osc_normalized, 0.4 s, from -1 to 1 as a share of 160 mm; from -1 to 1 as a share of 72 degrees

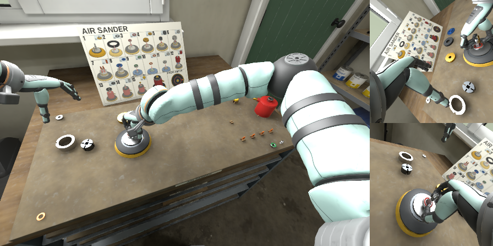R 537 -10 62, -7 18 -98, 91 42 1, 16, tips 14 19 91, 14 60 92, 5 37 62. L 599 150 165, 0 0 -100, -77 64 0, 81, tips 13 10 103, 18 -89 104, 3 -90 105. Base. Head -21 36. Camera 194 -32 478, 61 -29 -74, -35 -93 8

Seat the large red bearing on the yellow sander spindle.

[-0.003, -0.001, 0.012, -0.025, -0.004, 0.000, 0.60, 0.000, 0.000, 0.000, 0.000, 0.000, 0.000, 0.000, 0.000, 0.000, 0.000, 0.002, 0.000, 0.000, 0.000, 0.000, -1.00, 0.000, 0.000, 0.000, 0.000, 0.000, 0.000, 0.000, 0.000, 0.000, 0.000, 0.000, 0.000, 0.000, 0.000]
